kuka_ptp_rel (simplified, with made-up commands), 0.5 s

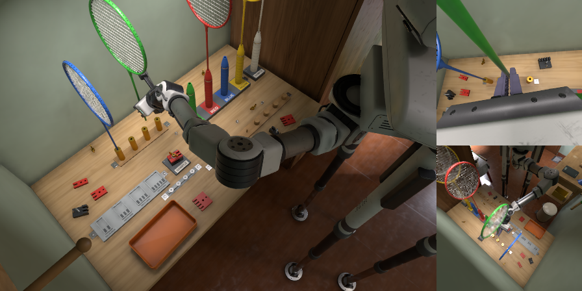R joints -50 108 108 106 116 34 124, 878 -50 240, 67 -25 -70, -35 -94 0, 6. Torso joints 658. Base. Camera 455 554 1092, 12 -51 -85, -97 -23 0

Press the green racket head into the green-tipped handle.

PTP_REL {A1 -0.30, A2 0.31, A3 -14.86, A4 10.63, A5 -2.04, A6 16.42, A7 -5.02}
GRIP(0.0)
SET_torso({t1 -1.6})
